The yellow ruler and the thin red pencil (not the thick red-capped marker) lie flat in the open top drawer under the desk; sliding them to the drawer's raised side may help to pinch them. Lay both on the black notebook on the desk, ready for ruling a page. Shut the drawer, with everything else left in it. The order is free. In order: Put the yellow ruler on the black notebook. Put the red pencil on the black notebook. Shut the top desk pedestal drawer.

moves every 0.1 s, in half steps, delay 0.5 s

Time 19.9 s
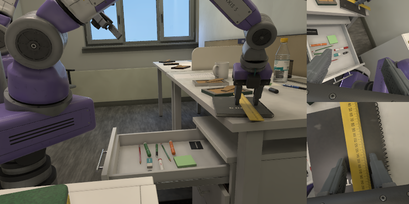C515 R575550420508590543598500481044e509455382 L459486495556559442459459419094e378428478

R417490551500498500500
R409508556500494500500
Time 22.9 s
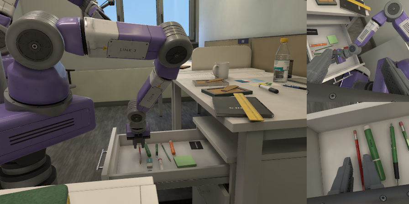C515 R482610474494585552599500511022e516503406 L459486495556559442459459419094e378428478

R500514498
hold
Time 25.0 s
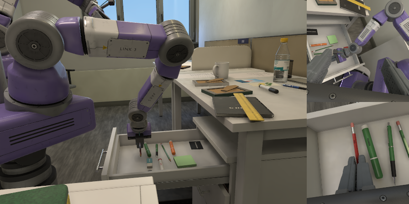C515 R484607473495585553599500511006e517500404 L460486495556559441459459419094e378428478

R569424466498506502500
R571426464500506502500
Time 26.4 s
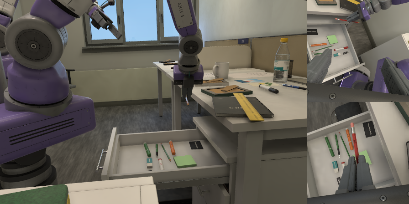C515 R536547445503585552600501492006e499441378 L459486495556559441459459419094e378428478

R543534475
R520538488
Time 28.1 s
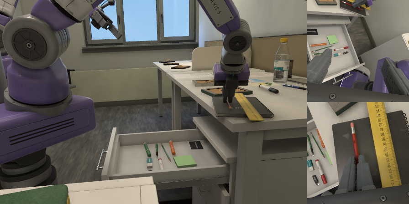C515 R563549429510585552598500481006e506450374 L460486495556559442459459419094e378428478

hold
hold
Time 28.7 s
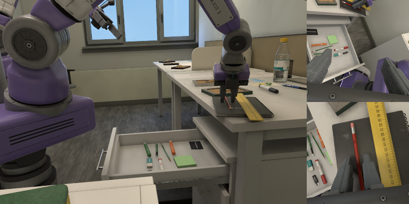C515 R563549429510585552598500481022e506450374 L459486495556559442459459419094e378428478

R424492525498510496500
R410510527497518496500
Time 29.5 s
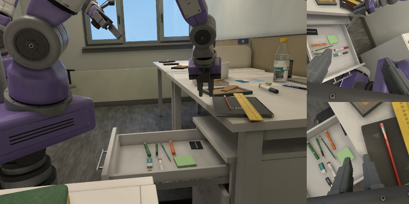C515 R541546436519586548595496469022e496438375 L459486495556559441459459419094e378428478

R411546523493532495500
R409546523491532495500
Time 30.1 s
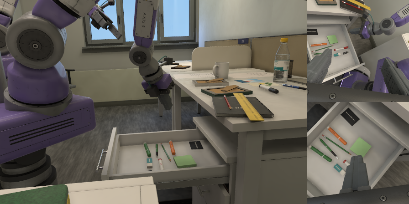C515 R510560444538587532579488440000e502445389 L459486495556559442459459419094e378428478

R403542521488528501500
R401542518488528501500
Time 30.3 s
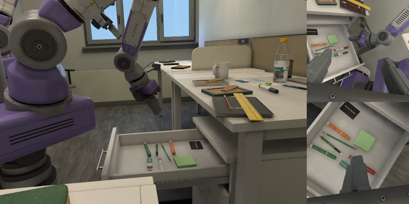C515 R500566447543587524571484431000e504453402 L460486495556559442459459419094e378428478

R401542518488528501500e443574590
R401542518488526501500e440574577
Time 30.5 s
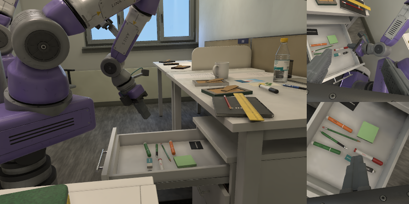C515 R490570449546587515562481424000e503461416 L460486495556559442459459419094e378428478

R399540518488524503500
R397540516488522503500
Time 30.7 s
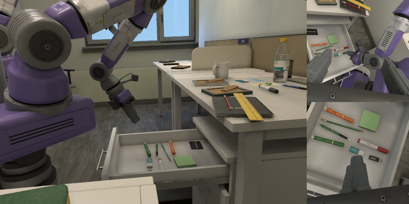C515 R482574451547588508555478420000e501465422 L460486495556559442459459419094e378428478

R400546514488522501500
R404552515490520501500
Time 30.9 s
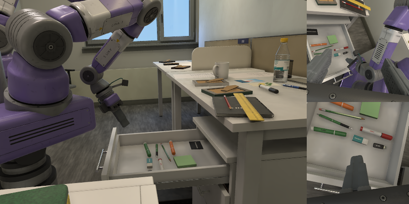C515 R468580453547588497544473414000e492476438 L459486495556559442459459419094e378428478

R416564514492514501500
R430578514496508502500e435576520
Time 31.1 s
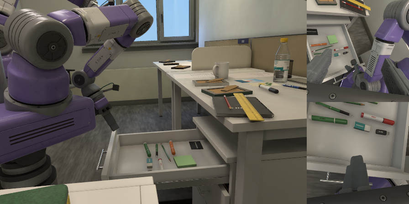C515 R460583455547588491538470412000e489481442 L460486495556559442459459419094e378428478

R463590510e455578507
R495592505
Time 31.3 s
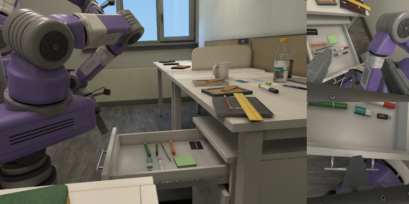C515 R449588456545588482531466411000e480487449 L459486495556559442459459419094e378428478

R522570505
R538544505
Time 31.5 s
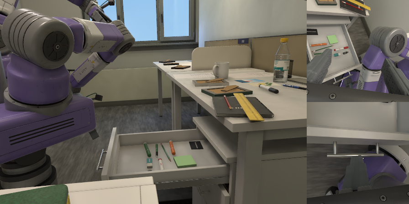C515 R438594458544587476524463410000e471495454 L459486495556559442459459419094e378428478

R542520505
R540506505
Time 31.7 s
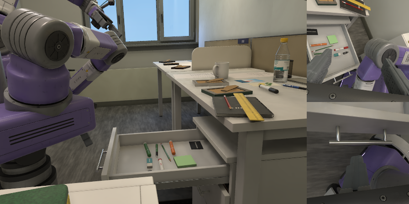C515 R431603459543586473522461410000e464503457 L459486495556559442459459419094e378428478

R544500505
R556500505
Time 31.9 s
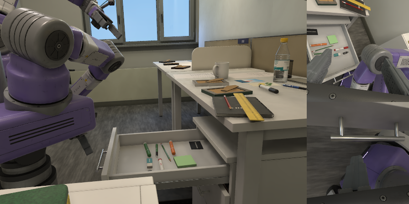C515 R432613459543586473522461411000e460511457 L460486495556559442459459419094e378428478

R574500507500500500500
R588500509
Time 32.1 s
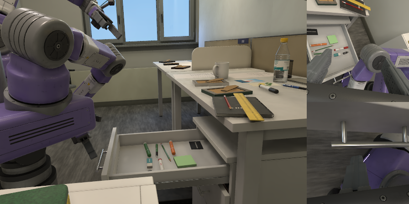C515 R437616460543586473522461410000e462514456 L459486495556559442459459419094e378428478

R602500510
R605500511
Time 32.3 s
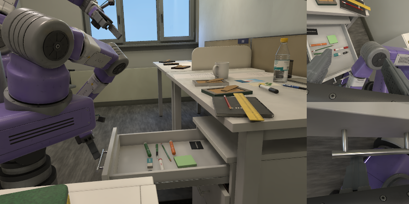C515 R442616461542587474522462410000e466513455 L459486495556559442459459419094e378428478

R607498511
R605498511
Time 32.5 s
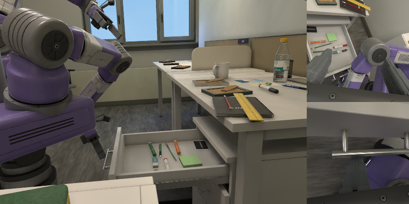C515 R448616461542587474523462410000e470512453 L459486495556559442459459419094e378428478

R605498513
R605498513e542496471
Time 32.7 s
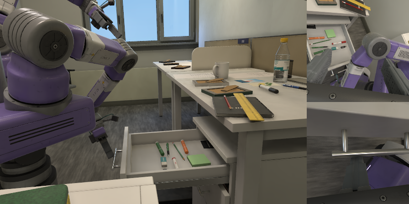C515 R459617462542587474523462410000e476510451 L459486495556559442459459419094e378428478

R605498513e542500467
R605498513e534498472
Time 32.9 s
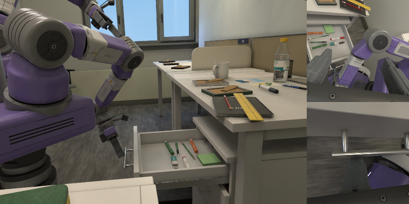C515 R470617463542587474523462410000e482508448 L459486495556559442459459419094e378428478

R605498513e527498475
R603498512e525504475
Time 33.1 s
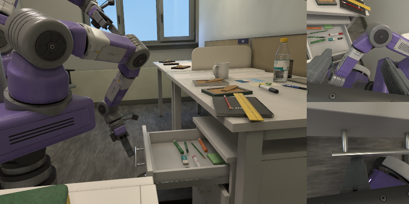C515 R478617464542587474523462410000e484508446 L459486495556559442459459419094e378428478

R603498512
R601498512
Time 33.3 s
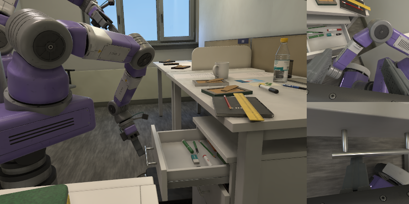C515 R491617466542587473523462410000e491507441 L459486495556559442459459419094e378428478

R595498511
R585498510
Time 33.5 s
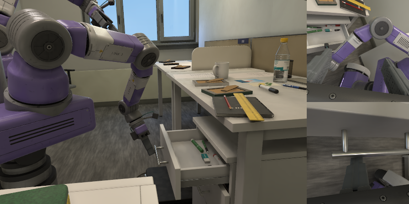C515 R502617467542587473523462410000e494507439 L459486495556559442459459419094e378428478

R566498508
R548498506
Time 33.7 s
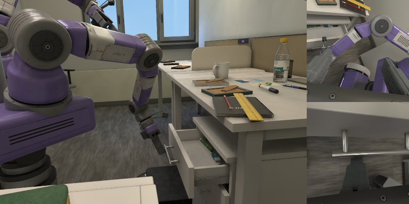C515 R511617468542587473523462410000e496508437 L459486495556559442459459419094e378428478

R528498503
R516498502
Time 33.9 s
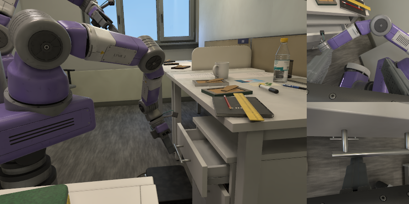C515 R522617469542587473522462410000e498510435 L459486495556559442459459419094e378428478

hold
hold
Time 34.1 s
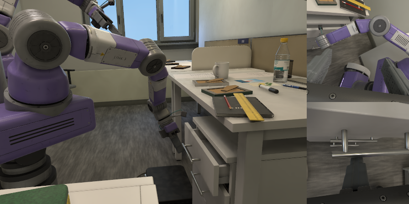C515 R532617470542587474522462410000e498513433 L460486495556559442459459419094e378428478

hold
hold
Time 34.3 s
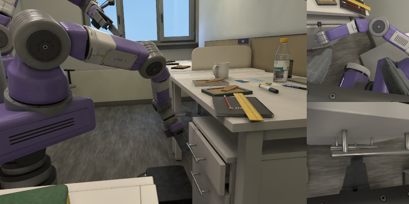C515 R535617470542587474522462410000e498514433 L459486495556559442459459419094e378428478

hold
hold
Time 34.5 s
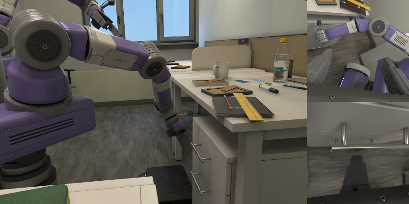C515 R536616471542587474522462410000e498514433 L459486495556559442459459419094e378428478

hold
hold
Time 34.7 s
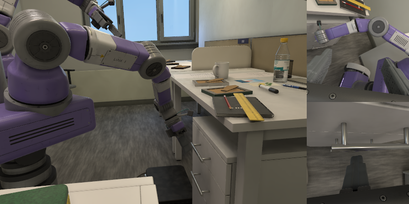C515 R536616471542587474522462410000e498514433 L459486495556559442459459419094e378428478

hold
hold
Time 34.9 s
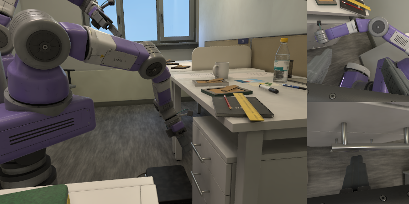C515 R536616471542587474522462410000e498514433 L459486495556559442459459419094e378428478

hold
hold
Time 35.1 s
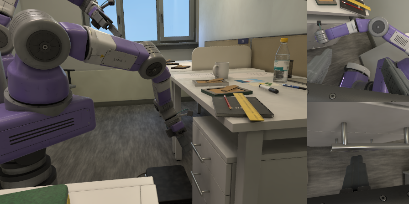C515 R536616471542587474522462410000e498514433 L459486495556559442459459419094e378428478

hold
hold
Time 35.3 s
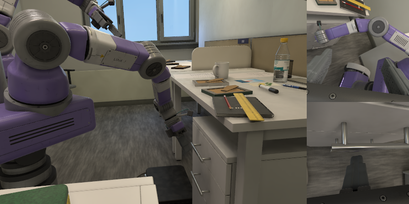C515 R536616471542587474522462410000e498514433 L459486495556559442459459419094e378428478

R482498498
R462496497500500500540
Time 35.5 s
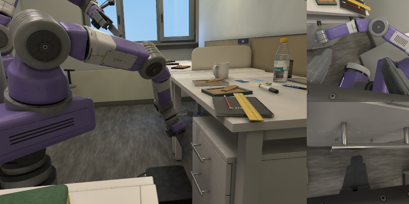C515 R536616471542587474522462410000e498514433 L459486495556559442459459419094e378428478

R446488496500500500540
R434480492500500500540
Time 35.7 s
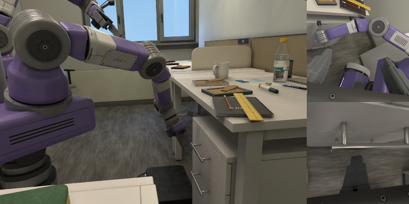C515 R536616471542587474522462410000e498514433 L459486495556559442459459419094e378428478

R429466491500500500540
R428456493500500500540
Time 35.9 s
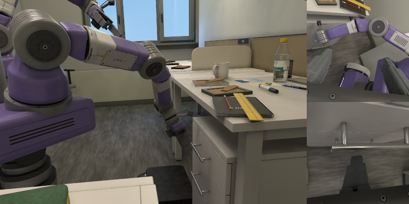C515 R534616470542587474522462410000e499514433 L460486495556559442459459419094e378428478

R438454495498500500540
R452458494498500500540
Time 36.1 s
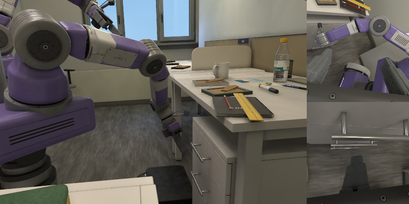C515 R529615470542587474522462410000e499510433 L459486495556559441459459419094e378428478

R466468496500502502540
R478478497500502502540
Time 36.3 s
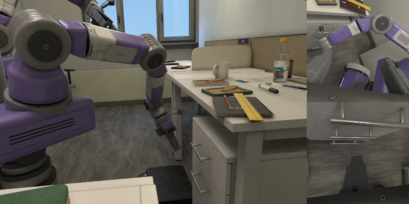C515 R521612469543587474523462410010e499505434 L460486495556559441459459419094e378428478

R490488499
hold
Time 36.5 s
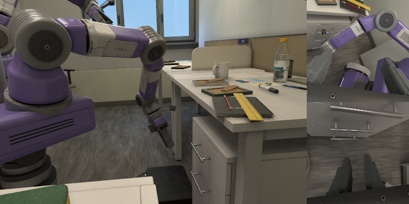C515 R514607468543586474523462410039e499500435 L459486495556559441459459419094e378428478

R500500500
hold
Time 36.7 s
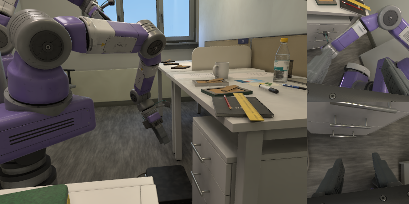C515 R510603468543587474522462410068e499496435 L459486495556559441459459419094e378428478

hold
hold
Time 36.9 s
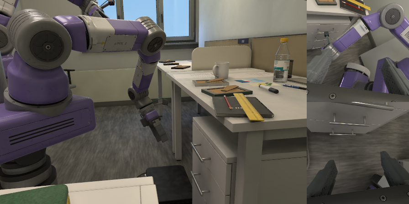C515 R509602468542587474522462410089e499495435 L459486495556559441459459419094e378428478

hold
hold
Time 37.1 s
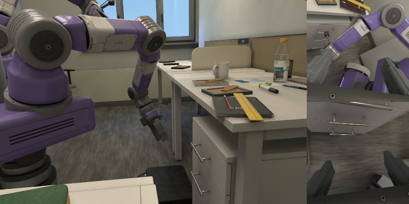C515 R509601468542587474522462410093e499495435 L459486495556559442459459419094e378428478

hold
hold
